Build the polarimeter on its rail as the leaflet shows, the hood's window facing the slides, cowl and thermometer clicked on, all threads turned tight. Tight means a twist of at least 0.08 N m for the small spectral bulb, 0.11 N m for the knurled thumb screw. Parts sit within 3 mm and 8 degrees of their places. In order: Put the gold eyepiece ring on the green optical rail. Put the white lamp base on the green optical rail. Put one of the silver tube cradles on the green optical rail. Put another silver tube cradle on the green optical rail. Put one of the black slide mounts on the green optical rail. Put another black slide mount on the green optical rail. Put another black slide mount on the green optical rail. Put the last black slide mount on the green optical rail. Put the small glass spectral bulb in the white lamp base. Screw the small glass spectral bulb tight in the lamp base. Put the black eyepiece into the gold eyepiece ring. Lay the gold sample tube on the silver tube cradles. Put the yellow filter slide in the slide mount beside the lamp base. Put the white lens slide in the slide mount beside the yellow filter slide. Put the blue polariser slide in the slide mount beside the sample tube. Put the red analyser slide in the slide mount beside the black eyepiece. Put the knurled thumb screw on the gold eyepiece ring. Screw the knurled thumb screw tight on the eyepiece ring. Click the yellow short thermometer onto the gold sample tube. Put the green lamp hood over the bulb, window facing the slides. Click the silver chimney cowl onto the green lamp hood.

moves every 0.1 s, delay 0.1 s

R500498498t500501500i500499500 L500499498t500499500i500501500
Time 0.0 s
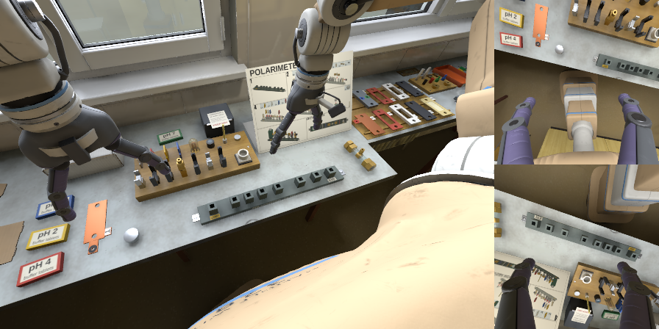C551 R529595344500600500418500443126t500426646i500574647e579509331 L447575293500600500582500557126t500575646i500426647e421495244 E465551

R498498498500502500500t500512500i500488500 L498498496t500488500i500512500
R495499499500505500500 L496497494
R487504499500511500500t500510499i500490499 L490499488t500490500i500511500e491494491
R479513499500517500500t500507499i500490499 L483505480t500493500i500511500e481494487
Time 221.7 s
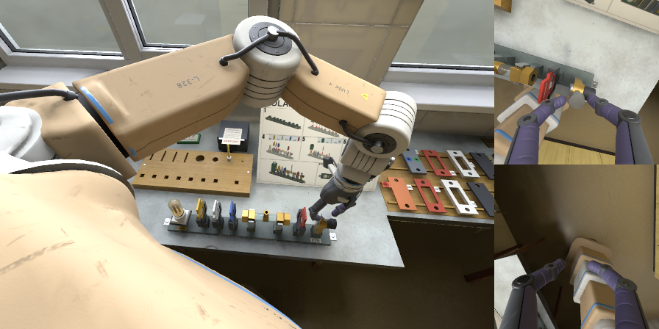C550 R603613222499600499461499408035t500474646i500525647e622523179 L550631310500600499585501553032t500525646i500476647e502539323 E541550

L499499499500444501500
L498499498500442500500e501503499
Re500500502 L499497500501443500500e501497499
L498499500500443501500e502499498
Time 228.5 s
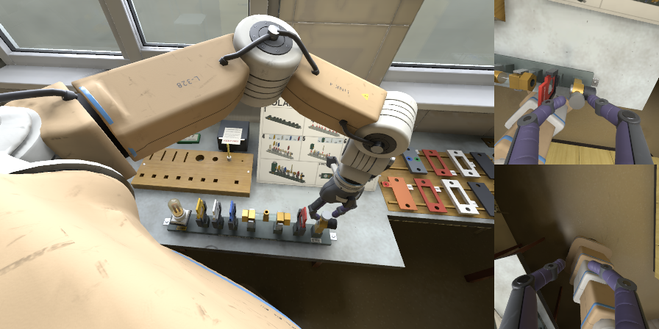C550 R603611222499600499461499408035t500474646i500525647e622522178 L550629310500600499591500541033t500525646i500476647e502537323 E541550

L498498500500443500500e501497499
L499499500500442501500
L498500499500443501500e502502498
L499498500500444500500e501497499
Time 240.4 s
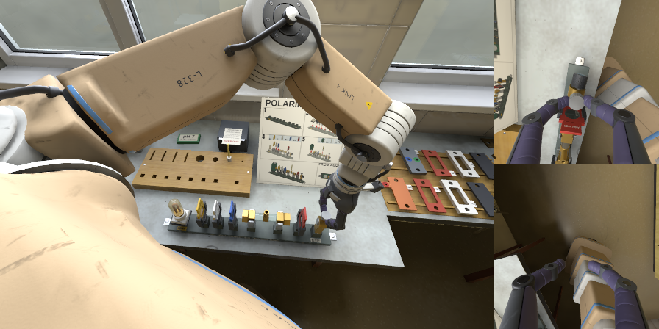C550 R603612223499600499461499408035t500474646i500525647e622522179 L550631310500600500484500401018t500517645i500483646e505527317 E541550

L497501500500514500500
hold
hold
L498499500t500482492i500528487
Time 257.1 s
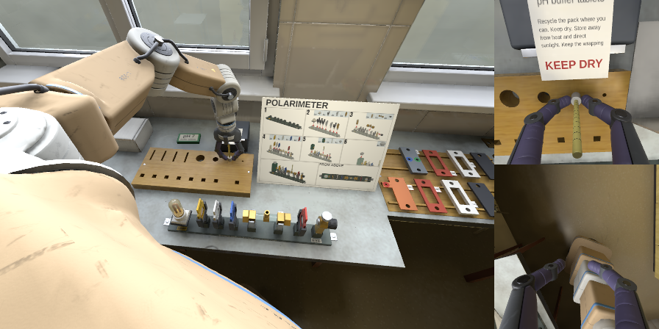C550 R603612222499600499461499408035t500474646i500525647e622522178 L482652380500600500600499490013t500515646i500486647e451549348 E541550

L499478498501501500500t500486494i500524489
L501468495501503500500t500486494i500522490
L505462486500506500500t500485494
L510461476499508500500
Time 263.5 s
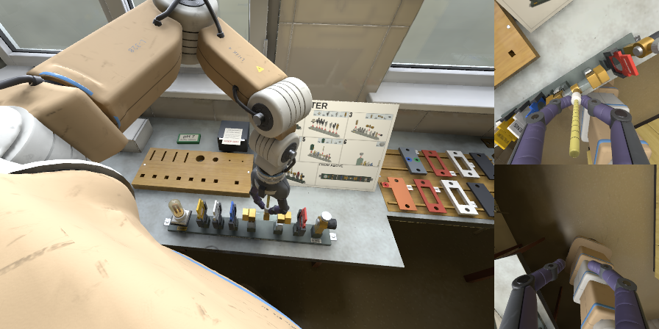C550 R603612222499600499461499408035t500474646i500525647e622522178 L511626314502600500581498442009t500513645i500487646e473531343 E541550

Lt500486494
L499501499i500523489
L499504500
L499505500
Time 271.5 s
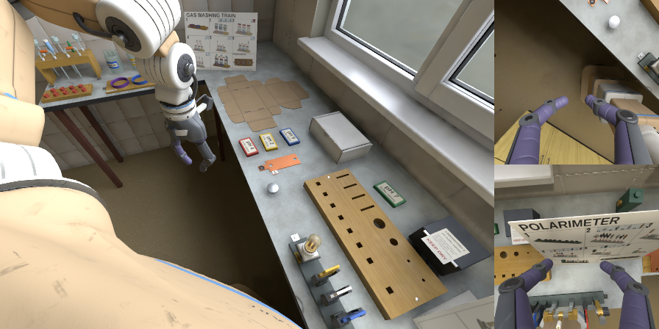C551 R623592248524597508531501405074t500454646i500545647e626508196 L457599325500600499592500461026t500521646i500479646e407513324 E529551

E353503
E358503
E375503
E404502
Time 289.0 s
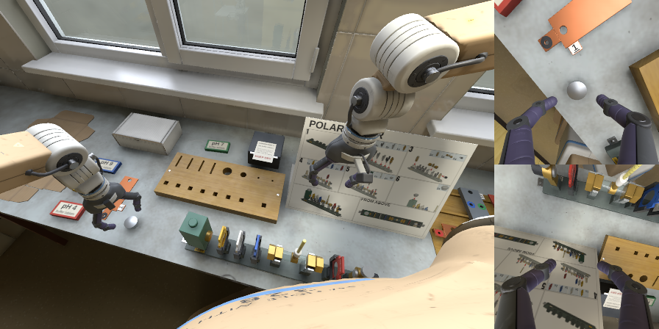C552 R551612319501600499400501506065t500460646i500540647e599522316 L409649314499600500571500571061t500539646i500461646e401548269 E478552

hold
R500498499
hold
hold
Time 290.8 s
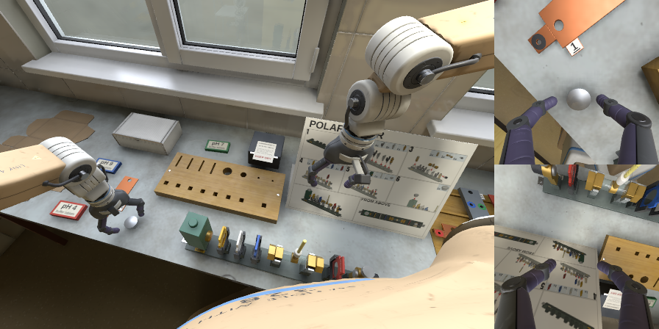C552 R550612319501600499400501506065t500460646i500540647e598522317 L408658314499600500574500568061t500539646i500461646e404554269 E478552

L500499498
hold
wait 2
L501500499500500499500t500495500i500505500
L501501500499501499500
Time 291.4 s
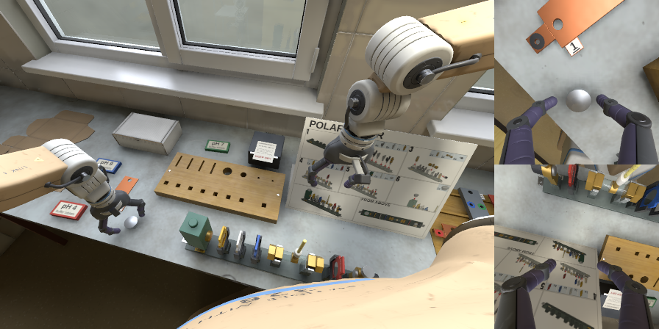C552 R550612319501600499400501506065t500460646i500540647e598522317 L408659314500600500574500568057t500537646i500463646e404555269 E478552

L501500499t500495500
Lt500496500i500505500
Lt500496500
Lt500496500i500505500
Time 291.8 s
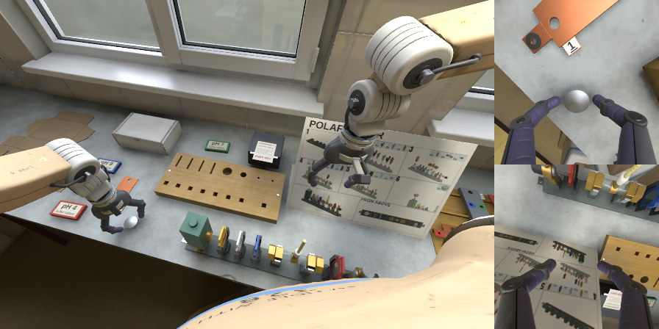C552 R550612319501600499400501506065t500460646i500540647e598522317 L408659315500600499574500567048t500532646i500468646e406556270 E478552

Lt500496500i500504500
Lt500496500i500504500
Lt500496500i500504500
Lt500496500i500504500
Lt500501500i500500501
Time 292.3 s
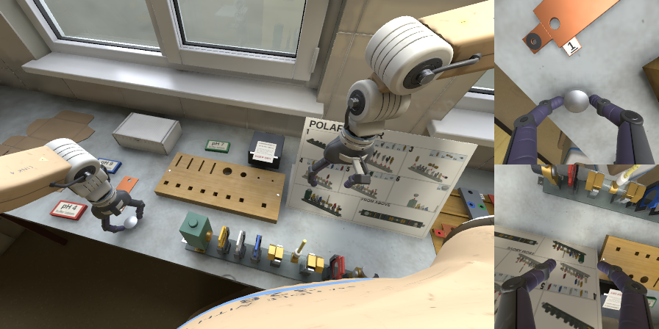C552 R550612319501600499400501506065t500460646i500540647e598522317 L408659315500600499574500567038t500527646i500473647e406556270 E478552

L500498498t500495499i500509498
L500494498t500488496i500518494
L502488497501501500500t500483494i500524491
L508479495500503500500t500484495i500522492
L516471493500504500500t500483495i500523492
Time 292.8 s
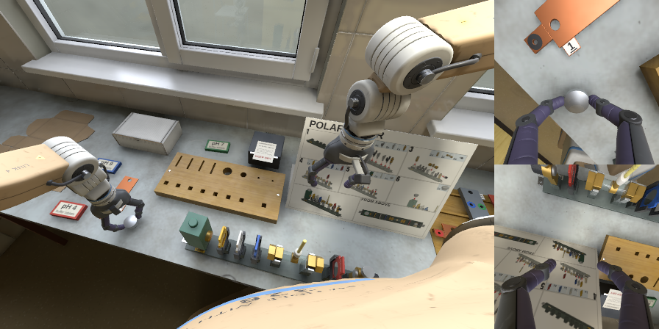C552 R550612319501600499400501506065t500460646i500540647e598522317 L409656314500600500575500566034t500525645i500475646e403551269 E478552

L524463491500506500500t500484495e492476500
L529457490500507500500
L530455490499508500500
L532454489499508499500
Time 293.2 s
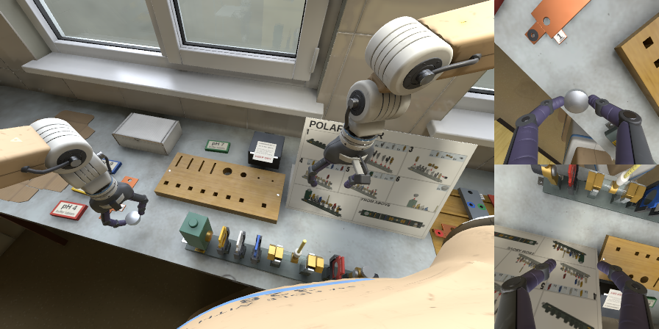C552 R550612319501600499400501506065t500460646i500540647e598522317 L421638311500600500582500558034t500525645i500475646e400540269 E478552

L534456489499508499500
L536457488499509500500
L540462487499510500500
L544467486500510500500
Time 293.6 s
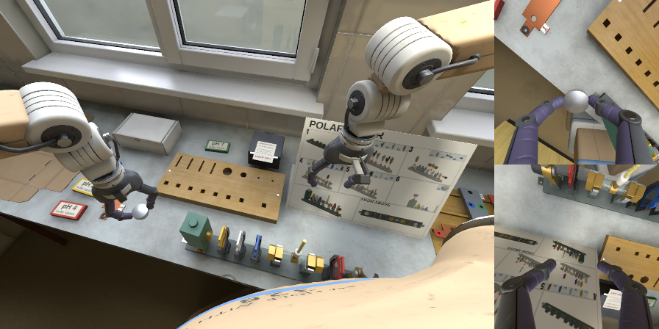C552 R550612319501600499400501506065t500460646i500540647e598522317 L434622307500600500588500548034t500525645i500475646e404528270 E478552

L547473486500512500500e529478506
Re499497500 L549478485499513500500e534478506
L548484485499512500500e535485506
L542491487500511499500e531493505
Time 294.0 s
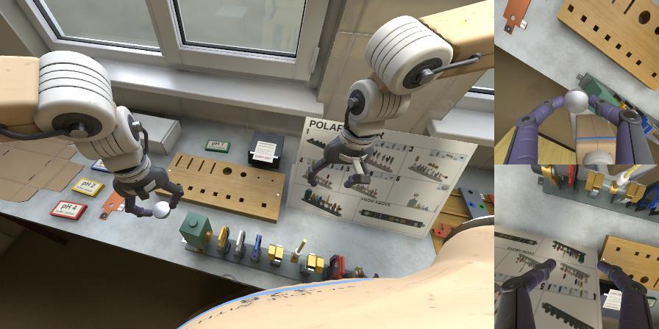C552 R550612319501600499400501506065t500460646i500540647e597521317 L457611301499600500595501531034t500525645i500475646e417520272 E478552

L529502490500509499500
L516511493500506499500
L506513496
L501510498500501500500
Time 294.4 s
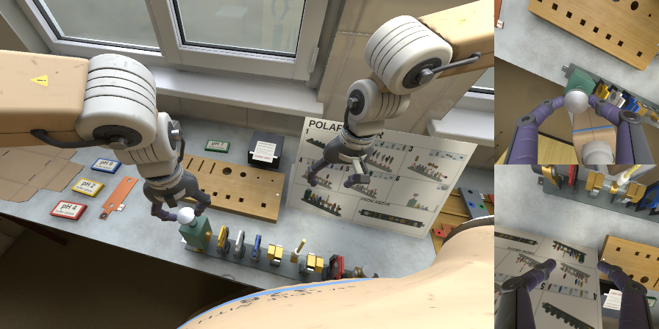C552 R550611319501600499400501506065t500460646i500540647e597520317 L465614298500600500598500522034t500525645i500475646e423521274 E478552

L499506499
hold
hold
hold
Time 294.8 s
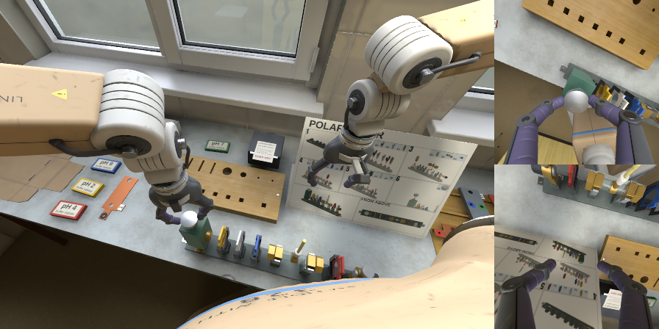C552 R550611319501600499400501506065t500460646i500540647e597521317 L465616299500600500598500521034t500525645i500475646e423522274 E478552

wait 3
L501500500500500499500
L501501501499500499500
L501504501
L500505499
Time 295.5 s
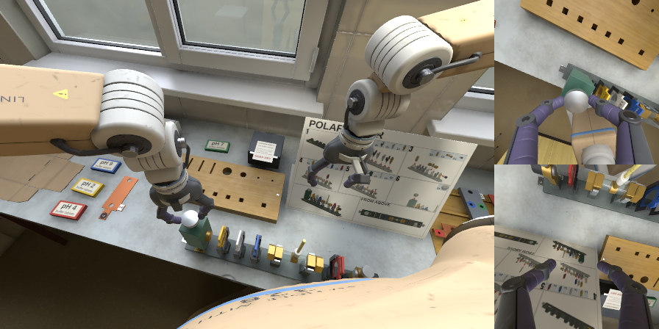C552 R550611319501600499400501506065t500460646i500540647e597521317 L466617299501600499598500521034t500525645i500475646e424524274 E478552

L500505499
L499504498
L499503498
L499502498
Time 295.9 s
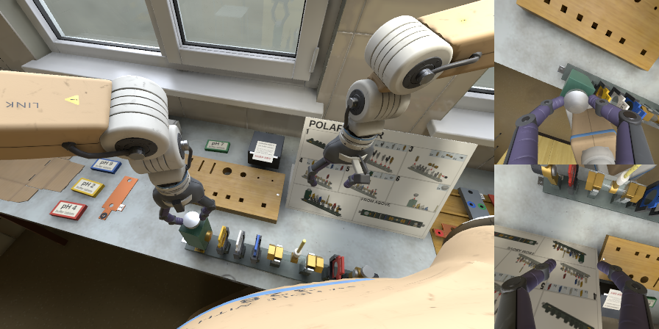C552 R550611319501600499400501506065t500460646i500540647e597521317 L466619299501600499598500521034t500525645i500475646e424525275 E478552

hold
hold
Lt500492498i500512497
Lt500499500i500501500
Lt500502500i500498500
Lt500504500i500497500
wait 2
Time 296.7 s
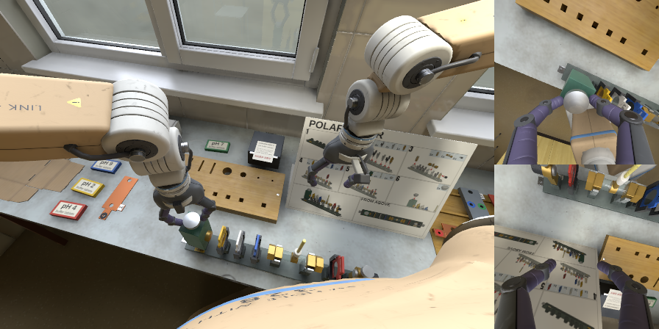C552 R550611319501600499400501506065t500460646i500540647e597521317 L466620299501600499598500521042t500530646i500471646e424525275 E478552

Lt500501500i500499500
Lt500501500i500499500
L499496499t500501500i500499500
L499491499t500501500
L499487498
L500486498
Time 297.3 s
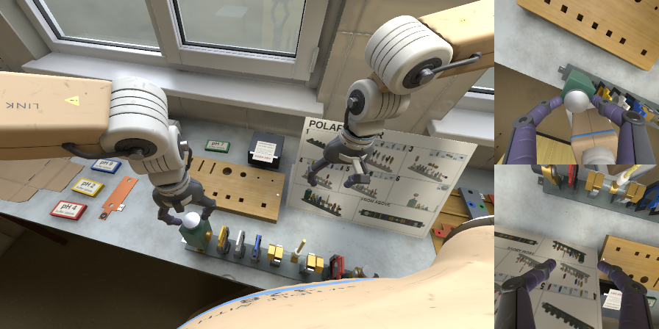C552 R550611319501600499400501506065t500460646i500540647e597521317 L466618300501600499598500521044t500531646i500470646e424523274 E478552

L500488498i500499500
hold
hold
hold
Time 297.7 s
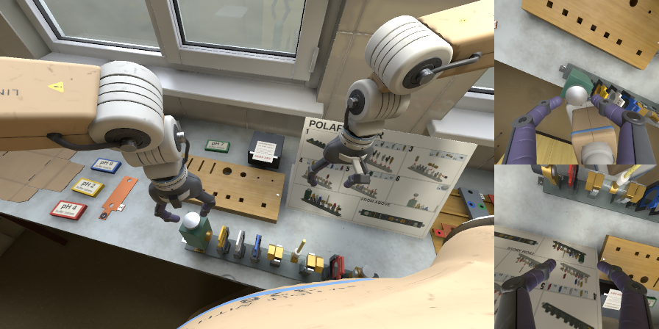C552 R550611319501600499400501506065t500460646i500540647e597521317 L466614299501600499598500521045t500531646i500469646e423522274 E478552

Lt500496500i500504500
hold
Lt500496500i500504500
Lt500496500i500504500
Lt500496501i500504501
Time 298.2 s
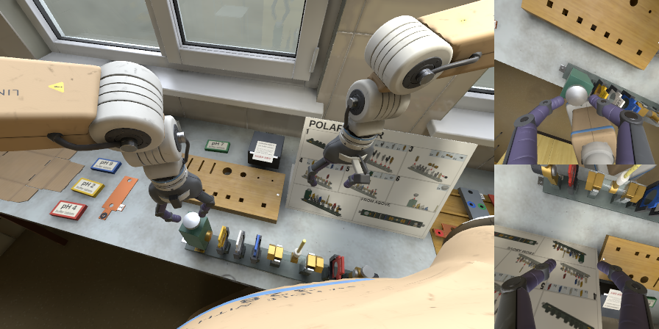C552 R550611319501600499400501506065t500460646i500540647e597521317 L466615299501600499598500521035t500526646i500474646e424522274 E478552

Lt500496501i500504501
Lt500495500i500504500
Lt500494500i500506500
Lt500494500i500506500
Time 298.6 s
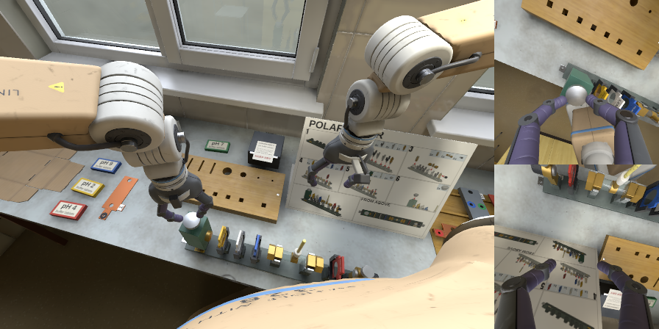C552 R550611319501600499400501506065t500460646i500540647e597521317 L466615299501600499598500521026t500521646i500478647e424522274 E478552

Lt500495500i500505500
Lt500494500i500505500
Lt500494500i500505500
Lt500494500i500505500
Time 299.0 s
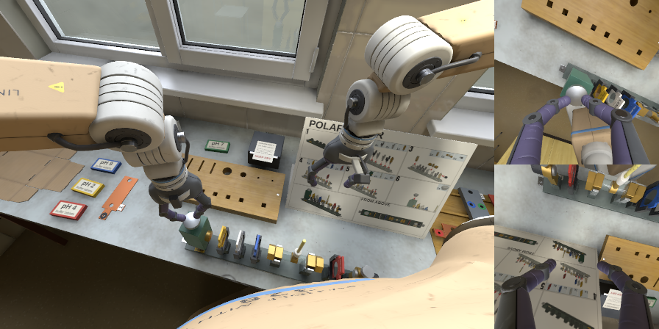C552 R550611319501600499400501506065t500460646i500540647e597521317 L466615299501600499598500521012t500513646i500484647e424522274 E478552

Lt500494500i500506500
Lt500494500i500506500
Li500506500
L500500499i500506500
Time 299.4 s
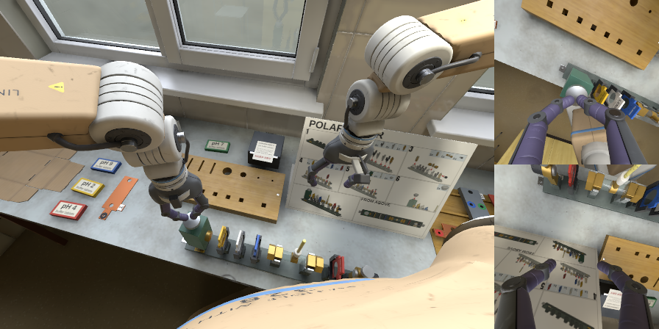C552 R550611319501600499400501506065t500460646i500540647e597521317 L466615299501600499598500521000t500506647i500491647e424522274 E478552

L499503499t500488494i500517492
L499506498t500484491i500523487
L499508498t500482490i500525485
L500510498t500467475i500546460
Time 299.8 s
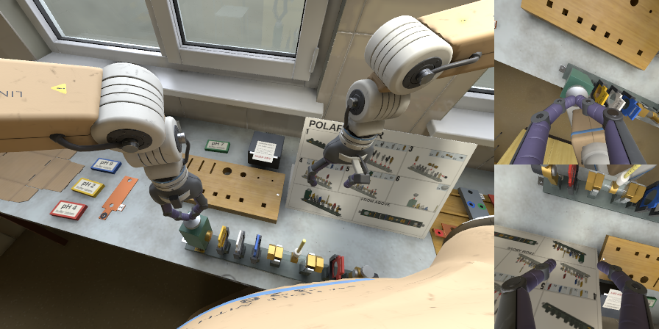C552 R550611319501600499400501506065t500460646i500540647e597521317 L466615300501600499598500521000t500504645i500493646e424522274 E478552

R499499499 L500512498t500461465i500553444
L500513498t500462466i500553445
L500513498t500463468i500553447
L501513498
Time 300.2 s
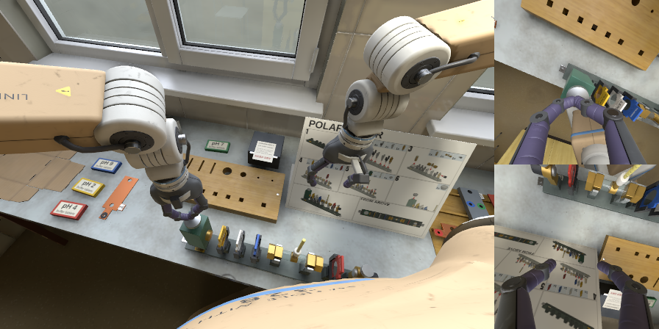C552 R550612319501600499400501506065t500460646i500540647e597521318 L466616300500600499598500521000t500501643i500492644e424523275 E478552

hold
L501510498
L500506498
L500504498
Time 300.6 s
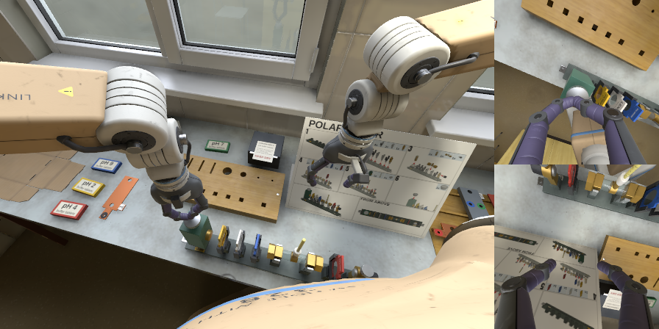C552 R550612319501600499400501506065t500460646i500540647e597521318 L466616300500600499598500521000t500501643i500492644e424523275 E478552

hold
hold
L501498498t500465470i500553449
L501494498t500477482i500542468
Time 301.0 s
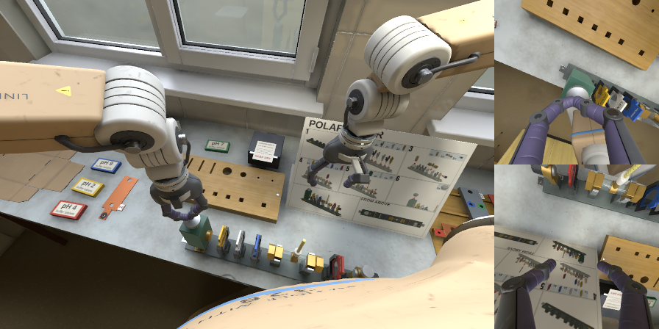C552 R550611319501600499400501506065t500460646i500540647e597521317 L466616300500600499598500521000t500501643i500492645e424523275 E478552

L500493498t500506499i500508494
Lt500529503i500479501
Lt500529503i500475502
L499501498i500476503
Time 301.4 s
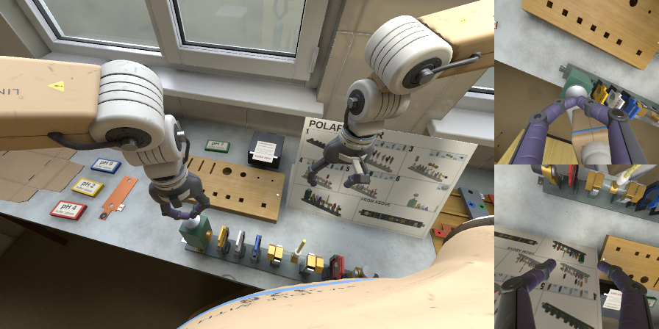C552 R550611319501600499400501506065t500460646i500540647e597521317 L466614299501600499598500521028t500524646i500480646e424522274 E478552

L499506498
L500510499t500502500
L500511499
L500510499
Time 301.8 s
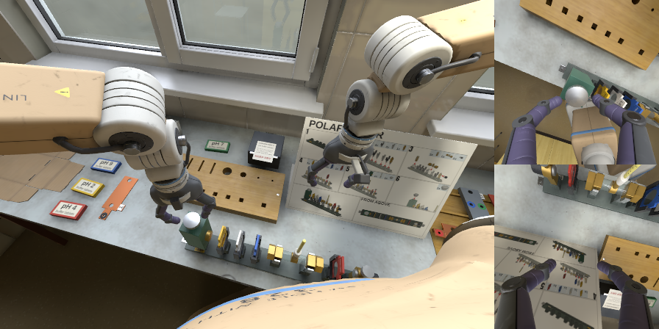C552 R550611319501600499400501506065t500460646i500540647e597521317 L466617299500600499598500521047t500533646i500469646e424524275 E478552

L499506498
hold
L499499498
hold
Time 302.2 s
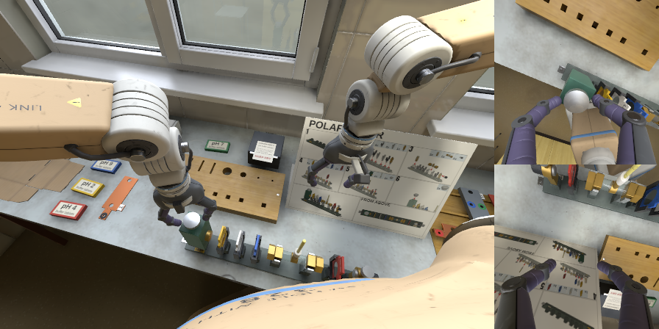C552 R550611319501600499400501506065t500460646i500540647e597521317 L466620299501600499598500521048t500532646i500468646e424525275 E478552

Lt500495500i500505500
hold
Lt500495500
Lt500495500i500504500
Lt500495500i500505500
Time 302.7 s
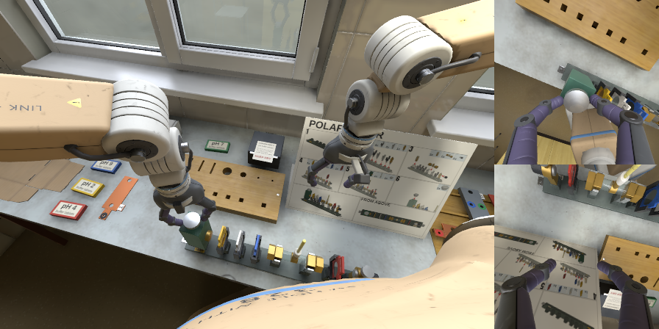C552 R550611319501600499400501506065t500460646i500540647e597521317 L466620299501600499598500521037t500527646i500473647e424525275 E478552

Lt500497499i500504499
Lt500493498i500512497
Lt500488496i500519494
Lt500487496i500519494
L499497499t500485496i500520494
L499494498
L499492498
L500493498
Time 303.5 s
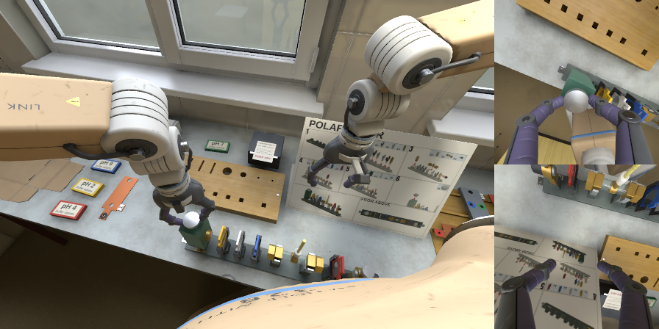C552 R550611319501600499400501506065t500460646i500540647e597521317 L466619299501600499598500521034t500525646i500474646e424524275 E478552

L500495499
hold
hold
L500498498
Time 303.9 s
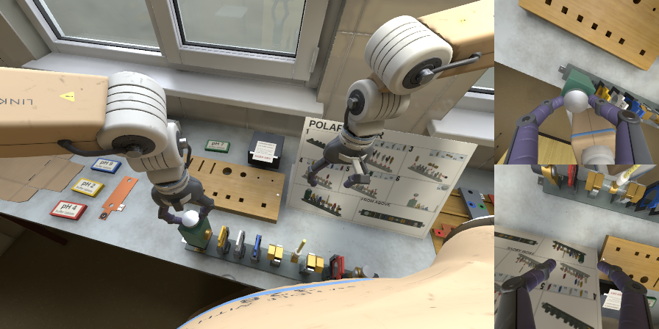C552 R550611319501600499400501506065t500460646i500540647e597521317 L466618299501600499598500521034t500525646i500474647e424524274 E478552

hold
hold
hold
hold
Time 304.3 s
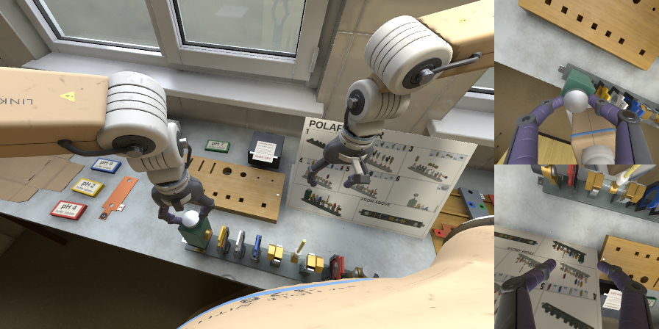C552 R550611319501600499400501506065t500460646i500540647e597521317 L466618299501600499598500521034t500525646i500474647e424524274 E478552

L499501498
L499504498
L499505499
L499503499
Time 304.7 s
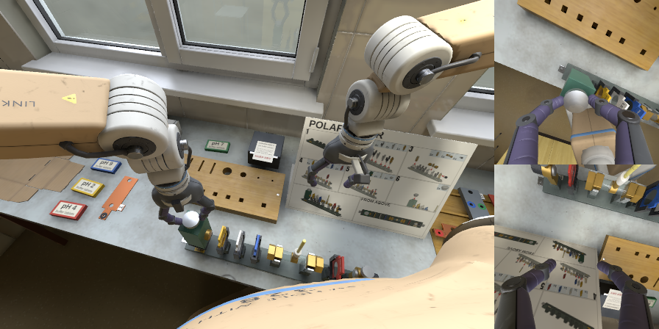C552 R550611319501600499400501506065t500460646i500540647e597521317 L466619299501600499598500521034t500525646i500474647e424525275 E478552

hold
L499499498
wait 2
Lt500493498i500511497
Lt500499500i500501500
Lt500502500i500498500
L500498498t500504500i500496500
L500494498t500509500i500492500
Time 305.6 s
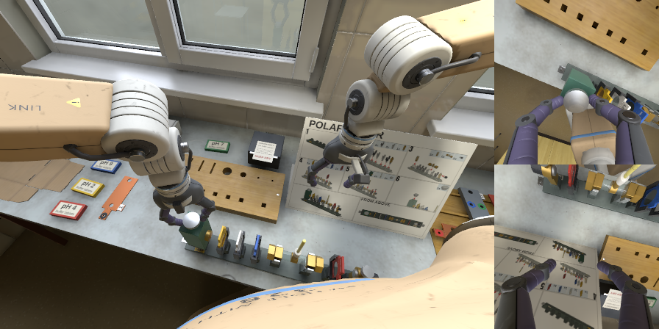C552 R550611319501600499400501506065t500460646i500540647e597521317 L466620299501600499598500521039t500527646i500472647e424525275 E478552

L499487498
L496478497i500496500
L491472493t500501500i500499500
L476476484
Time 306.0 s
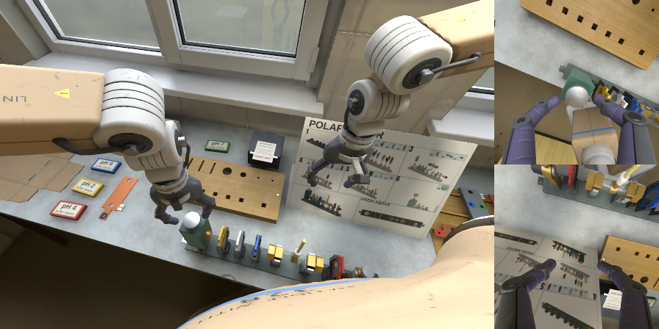C552 R550611319501600499400501506065t500460646i500540647e597521317 L464612298501600499598500521053t500535646i500466647e421520273 E478552

L462485475
L453493471
L451497470
L451499469
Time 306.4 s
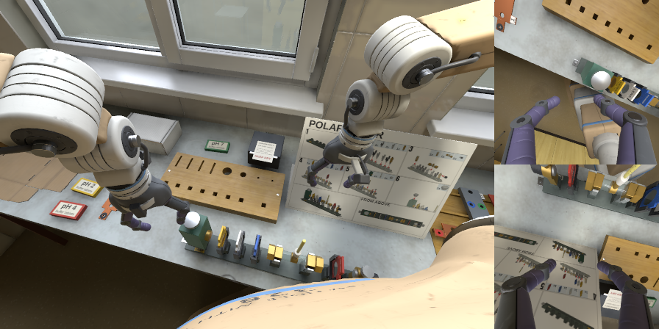C552 R550611319501600499400501506065t500460646i500540647e597521317 L449608289501600500598499521053t500535646i500466647e402517266 E478552

L452499469
L453498469e459497469
L452498469e460496464
L451498469
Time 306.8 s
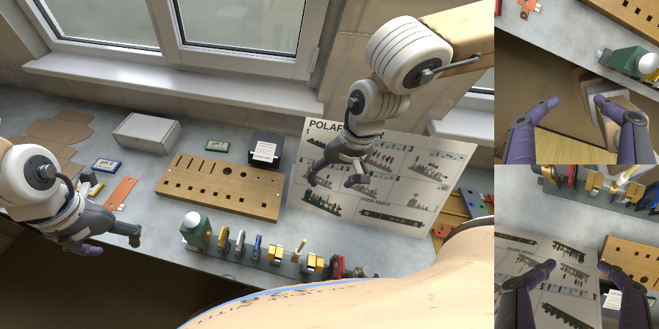C552 R550612319501600499400501506065t500460646i500540647e598521317 L429608277501600500598499521053t500535646i500466647e383516252 E478552

R499499498500500500500 L452499470
L453499470
R500498499 L455499471
L461501475
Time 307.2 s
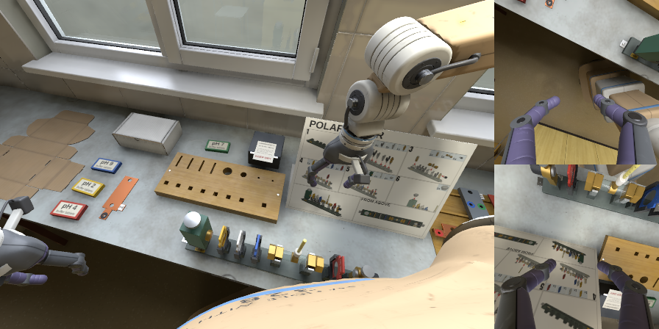C552 R550612319501600499400501506065t500460646i500540647e598521317 L409608265501600500598499521053t500535646i500466647e369518232 E478552

L469504480
L481507488
L492508495
L499505499
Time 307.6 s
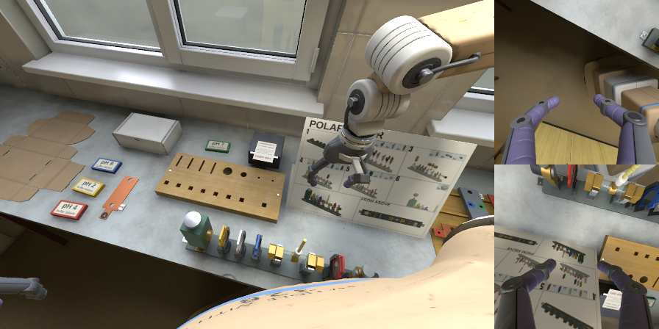C552 R550611319501600499400501506065t500460646i500540647e598521317 L398611259501600499598499521053t500535646i500466647e364523223 E478552

L501501499
hold
hold
hold
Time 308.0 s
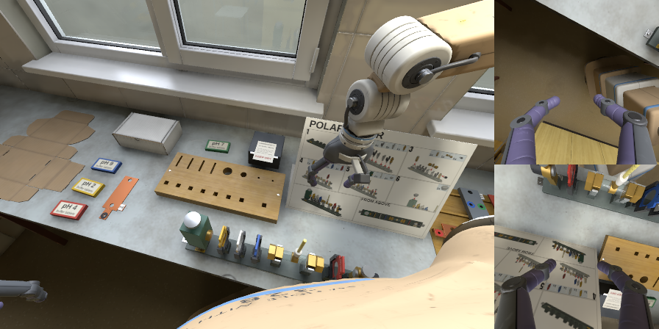C552 R550611319501600499400501506065t500460646i500540647e598521317 L398612258500600499598500521053t500535646i500466647e364523223 E478552

hold
L502499500
hold
L501499500
hold
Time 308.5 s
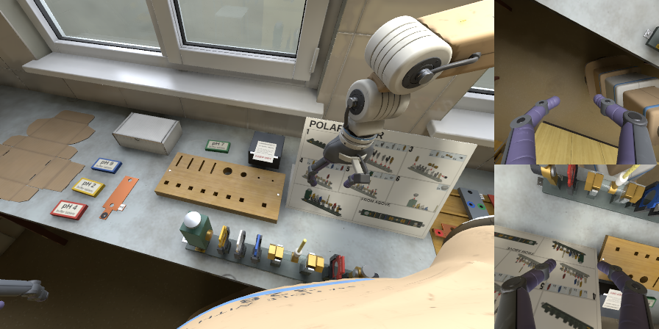C552 R550611319501600499400501506065t500460646i500540647e598521317 L398612259500600499598500521053t500535646i500466647e364523223 E478552

hold
hold
hold
hold
